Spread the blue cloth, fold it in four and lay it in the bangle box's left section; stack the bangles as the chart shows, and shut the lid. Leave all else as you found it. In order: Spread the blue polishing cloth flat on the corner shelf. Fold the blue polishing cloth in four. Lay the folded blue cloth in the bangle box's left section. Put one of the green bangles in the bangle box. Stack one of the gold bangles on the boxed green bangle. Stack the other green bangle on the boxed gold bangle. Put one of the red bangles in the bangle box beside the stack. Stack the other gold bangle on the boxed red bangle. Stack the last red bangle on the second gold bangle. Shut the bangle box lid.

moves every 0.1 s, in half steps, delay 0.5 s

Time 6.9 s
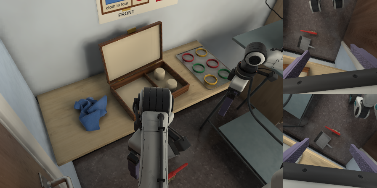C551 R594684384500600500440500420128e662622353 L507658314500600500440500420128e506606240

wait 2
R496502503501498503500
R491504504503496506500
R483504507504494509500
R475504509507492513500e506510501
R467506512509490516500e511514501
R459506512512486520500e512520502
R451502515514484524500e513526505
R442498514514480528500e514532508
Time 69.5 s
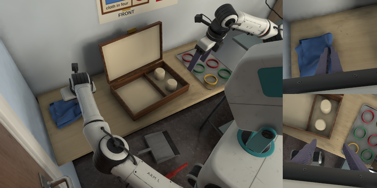C551 R563667425486598515572500569082e639633431 L428702402471588537587509548007e481643310

L508450475
L512426461500496500500e497446458
L519416451499494498500
L523414440499494498500
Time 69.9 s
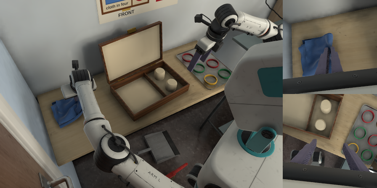C551 R563667425486598515572500569082e639633431 L429700403471588537587509549007e481642310

L526424430500494497500
L531438418498490494500
L535450410496486488500
L537462403494484487500
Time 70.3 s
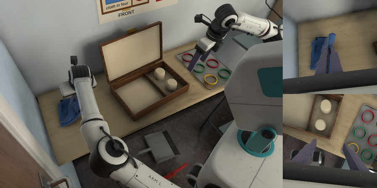C551 R563667425486598515572500569082e639633431 L431688396469588536586509551007e480635304

L536472399494484487500
L537476400494484487500
L535478407496486488500e508488427
L527484429497490490500e509490444
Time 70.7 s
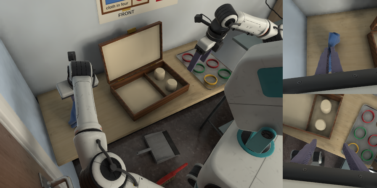C551 R563667425486598515572500569082e639633431 L437673380469589534582507556007e480624289

L519490451497492493500e505496465
L510496474496496495500
hold
hold
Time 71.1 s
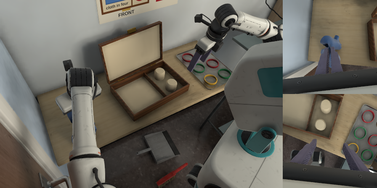C551 R563667425486598515572500569082e639633431 L444667361473592528576502565007e480620271

hold
hold
B500500495
B500500482
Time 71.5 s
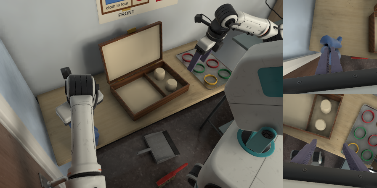C551 R563667425486598515572500569082e639633431 L448664349476594525572500569007e481619261

R501500502 B500500465
L501500504 B500500450
R503500500 B500500440
R503500500 B500500435
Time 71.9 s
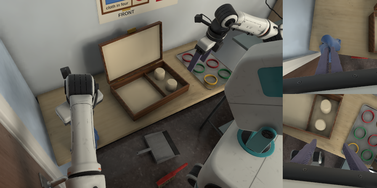C551 R563667425486598515573500569082e639633431 L448664350477594525573500569007e481619262

B500500437
B500500444
B500500456
B500500471
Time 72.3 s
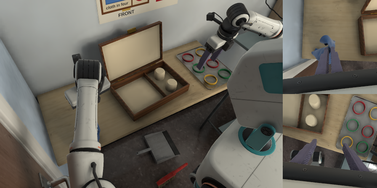C551 R578667428488598516580500560082e651633426 L454664367480594527580500560007e477619273

R497500501 B500500488
R496500500 L498500496
hold
hold
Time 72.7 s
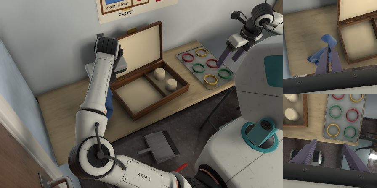C551 R600667429490598518590500544082e673633413 L468664392485594530590500544007e473619296

hold
L500500500
hold
hold
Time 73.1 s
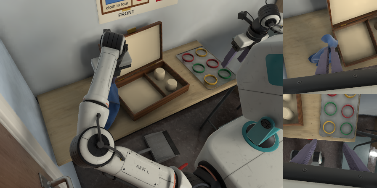C551 R604667429491598519591500541082e678633409 L471664396486594531591500541007e473619302

hold
hold
hold
hold
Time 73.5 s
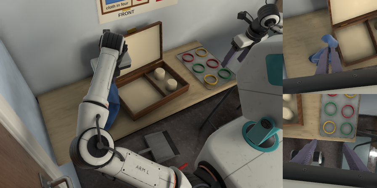C551 R604667429491598519591500541082e678633409 L470664396486594531591500541007e472619302

hold
hold
hold
hold
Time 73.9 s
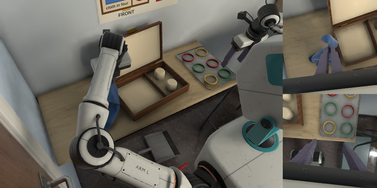C551 R604667429491598519591500541082e678633409 L470664396486594531591500541007e472619302

hold
hold
hold
L480506514502504501500
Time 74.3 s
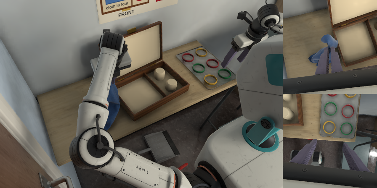C551 R604667429491598519591500541082e678633409 L470664396486594531591500541007e472619302

L458514530503506502500
L441530543505508503500
L435540552508510502500
L436552555511508505500
L440560555513506506500
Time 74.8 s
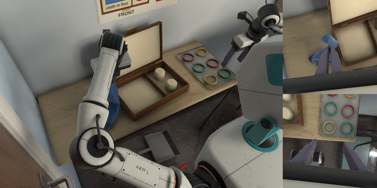C551 R604667429491598519591500541082e678633409 L470664396486594531591500541007e472619302

L450566551513504506500
L456568546511502505500
L464568536508502502500
L469566531e498526522
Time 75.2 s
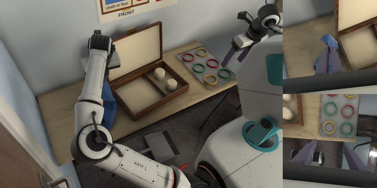C551 R604667429491598519591500541082e678633409 L459670404487593535594500535007e471624307

L474566526
L478564524
L481556519
L486542515500500500529
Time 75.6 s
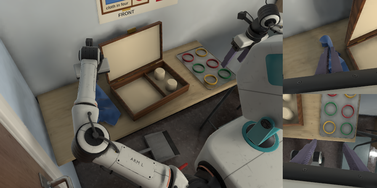C551 R604667429491598519591500541082e678633409 L449682414486589542595500532007e468632312

L495522509
L499508502
hold
hold
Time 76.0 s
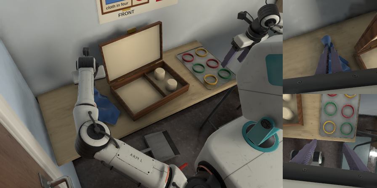C551 R604667429491598519591500541082e678633409 L442699421485588544595500531007e468638318

hold
L500496500
L502478497
L508458491
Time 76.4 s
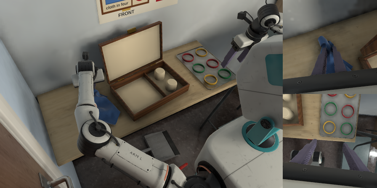C551 R604667429491598519591500541082e678633409 L440705423486588544595500531029e468642321

L520444479493504500500
L532440468487508499500
L542442458480512497500
L548446449474514496500
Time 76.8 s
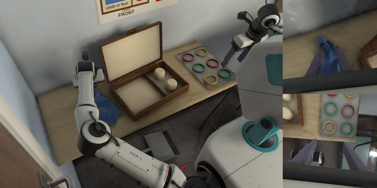C551 R604667429491598519591500541082e678633409 L440704423485588544595500531036e468642320

L549450450473514498500
L547456454476512497500
L536466464482510498500
L525478475487508499500
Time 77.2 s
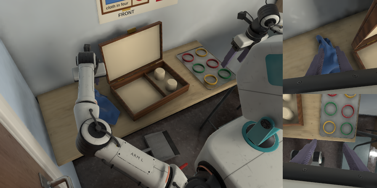C551 R604667429491598519591500541082e678633409 L445692418487591539596501528036e469636318

L515490488
hold
hold
hold
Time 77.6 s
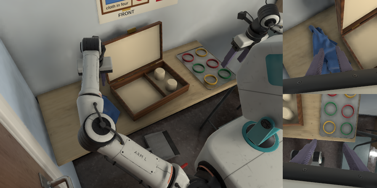C551 R604667429491598519591500541082e678633409 L454682408492596525598503519036e472629318

hold
B500500501
B500500510
B500500525
L497500498 B500500541
R496500499 L495500497 B500500554
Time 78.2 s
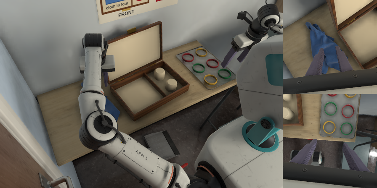C551 R604667429491598519591500541082e678633409 L458679405493598520599504515036e473627319

B500500562
B500500565
L501500498 B500500562
B500500554
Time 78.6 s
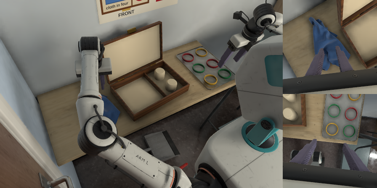C551 R598667429490598518589500546082e674633412 L453679398492598519598504520036e473627315

B500500541
B500500525
R503500500 L501498504
R504500502 L502498506
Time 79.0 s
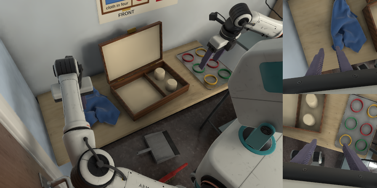C551 R577667428488598516580500560082e653633425 L439679373489598518593504536036e473627292

hold
hold
hold
R483506485497512503460 L504504505496524501492
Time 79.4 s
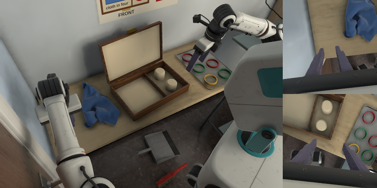C551 R561667424486598515572500570082e638633431 L432679352487598517588504548036e476627276

R464512468491524505460 L507506512493550503500
R444518453485534507460 L507510515493564503500
R433520441482544509500 L508510514490568503500
R426522436483548511500 L508512514490570503500
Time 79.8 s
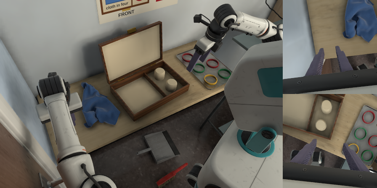C551 R562667425485598515572500569082e638633431 L433679353487598516588504547036e476627277

R422524437482548512476e444482491 L508512514491572505500
R420524438482548512500 L508512514491572505500
R421524443482546512500 L507512515490570503500
R416526447480544511500 L507514515488570504500
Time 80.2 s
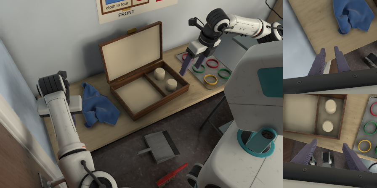C551 R553670417484598510584508553070e632631431 L434681355491598516599507512028e476629280

R414526451481544508500 L506514513489572506500
R413526452481540505500 L504516512493572503500
R413526455480538501500 L506516513494572502500
R413528459479536499500 L505516516497572502500
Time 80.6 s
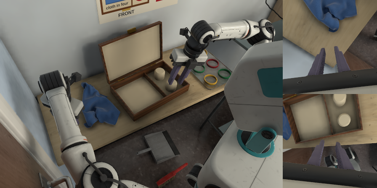C551 R536675403479598504596520517035e619627430 L436683358495599512590509458028e476632286

R412528463480534501500 L504516515497572502500
R410530464480532501500 L504518515498572501500
R408530466480532501500 L505518516498572501500
R408530468480532501500 L504518515497572500500
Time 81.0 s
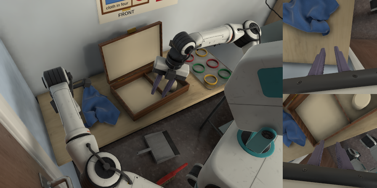C551 R517681392476597497596524483035e604626426 L437687361498600507556507417028e477634293

R409528470482532499500 L504518515497572500500
R411528472482532499500 L501520514498572501500
R415526471483530501500 L501522514498570501500
R431522478486524501500 L503520513498566501500
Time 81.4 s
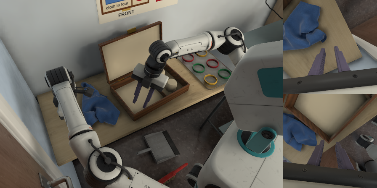C551 R498687384476596489588517456035e586630419 L438690365500600506504506400028e477637298

R450514486490516500500 L503516510498556501500
R474506493496508501500 L501508507500534500500
hold
hold
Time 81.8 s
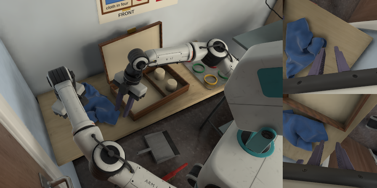C551 R479694377474595481575508434035e571636409 L439695368502600504451504413028e479641304

R500500503
R498504501 L499504498
R501520502502500499500 L499520498500496500500
R507536502 L500536500500494500500e490508490
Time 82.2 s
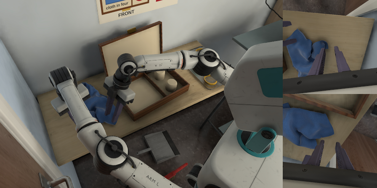C551 R470696373472593478568503427035e563641401 L439697370503600502425504434028e481643308

R507542502503500498500 L500542503500492500500
R505538503 L498536501
R502532499 L500530500500498500500
R501524502 L502526503
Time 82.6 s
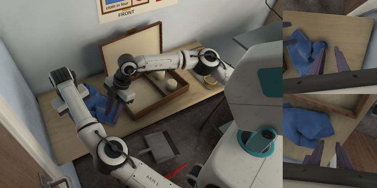C551 R470697374471593478568503427035e563641401 L439698370503600503425504434028e481643308

R500518500 L505520506
R500516500 L505516506
R500516500 L504516505
R500516500500500500490 L501518502500500500493
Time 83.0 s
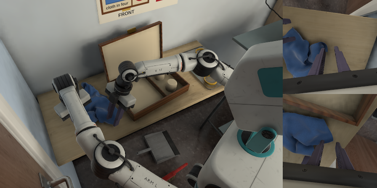C551 R471706374473594480568504427035e563644402 L439707370503600502428504430028e479646306

R500510500500502500500 L500512500
R500504500500502500482 L500508500500500500485
L501508502
R500504500500498500491 L505508503498500501480
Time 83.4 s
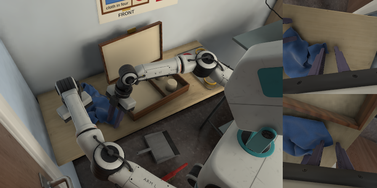C551 R471710374473594480568504427035e563646403 L440711371503600502428504430028e478648306

L504508502
R499504498500500497495 L502510503498500501495
L507508505499500498500
L507508505
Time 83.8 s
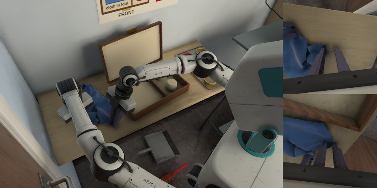C551 R471711374472594480567504426017e563646404 L440712372503600503428504430023e478648306

L508508507
L508508507
hold
L502508503
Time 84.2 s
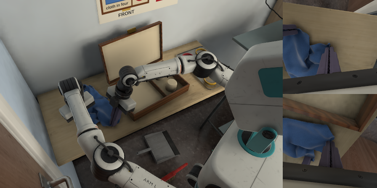C551 R471711374473594480567504426002e563646403 L441711372502600503429504430002e478648306

hold
hold
R503484495498500501500 L501490494501492502500
R507462492497498502500 L499468486501484502500
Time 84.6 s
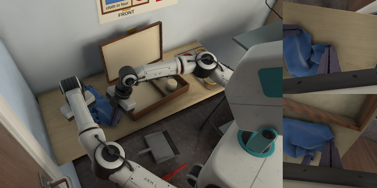C551 R471711374473594480567504426002e563646403 L442712373503600503429504430002e478648307

R510436490497496505500 L494438474504474502500
R514420486495496507500 L495418468504466502500
R515412483495496507500 L494410464504464502500
R515410483495496507500 L494410464504462502500
R515410483495496507500 L493410462505462503500
